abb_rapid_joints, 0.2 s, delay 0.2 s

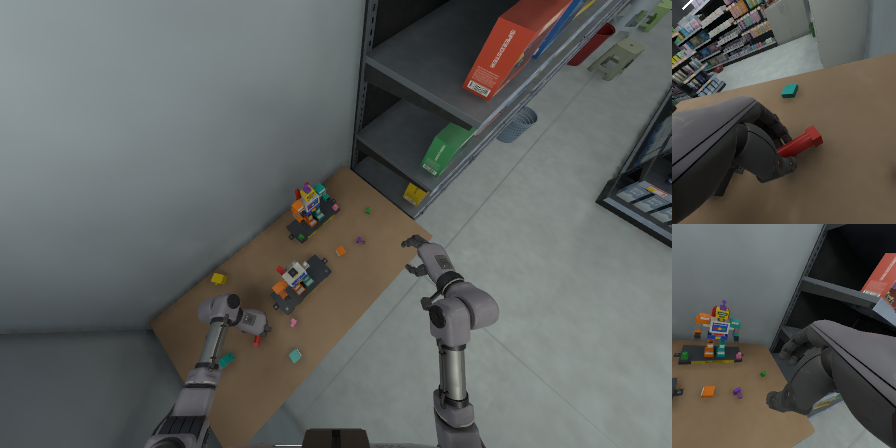R joints -21 4 136 20 -58 0, 404 -215 331, 31 29 -90, 94 7 34, 50, tips 15 15 124, 23 79 125, 5 79 125, -11 40 66, -27 37 60. L joints -13 16 84 50 -89 -106, 193 294 30, -17 4 -99, 20 98 0, 17, tips 15 -30 124, 22 -63 125, 5 -62 125, -11 -41 64, -27 -38 57. Torso joints 670. Base. Head 0 66. Camera 219 0 980, 41 0 -91, 0 -100 0
T_ROB_R: MoveAbsJ [-21.1,4.3,136.0,20.2,-57.8,0.4], vmax, fine, tool0;
T_ROB_R: g_MoveTo 49.5;
T_ROB_R: Set_thumb [15.1,14.8,124.3];
T_ROB_R: Set_index [23.4,79.3,125.2];
T_ROB_R: Set_middle [5.0,79.3,125.4];
T_ROB_R: Set_ring [-11.3,39.9,66.2];
T_ROB_R: Set_little [-27.0,37.5,59.5];
T_ROB_L: MoveAbsJ [-13.5,15.9,83.7,49.9,-89.3,-105.9], vmax, fine, tool0;
T_ROB_L: g_MoveTo 17.3;
T_ROB_L: Set_thumb [14.9,-30.0,124.0];
T_ROB_L: Set_index [21.9,-63.1,125.0];
T_ROB_L: Set_middle [5.0,-61.6,125.2];
T_ROB_L: Set_ring [-11.4,-40.5,63.5];
T_ROB_L: Set_little [-27.1,-37.5,57.4];
Set_torso [669.7];
Set_base [0.0,0.0,0.0];
Set_head [0.1,66.0];

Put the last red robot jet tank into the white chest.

T_ROB_R: MoveAbsJ [-21.1,4.4,136.0,20.2,-57.7,0.5], vmax, fine, tool0;
T_ROB_R: g_MoveTo 49.9;
T_ROB_R: Set_thumb [15.1,14.5,124.3];
T_ROB_R: Set_index [23.0,79.5,125.2];
T_ROB_R: Set_little [-27.0,37.5,59.6];
T_ROB_L: MoveAbsJ [-23.7,24.1,107.4,50.9,-77.8,-78.8], vmax, fine, tool0;
T_ROB_L: g_MoveTo 2.1;
T_ROB_L: Set_thumb [15.9,-43.1,120.4];
T_ROB_L: Set_index [20.9,-56.5,123.0];
T_ROB_L: Set_middle [5.0,-54.2,122.3];
T_ROB_L: Set_ring [-11.4,-40.6,60.0];
T_ROB_L: Set_little [-27.1,-37.5,54.6];
Set_base [0.0,-0.1,0.0];
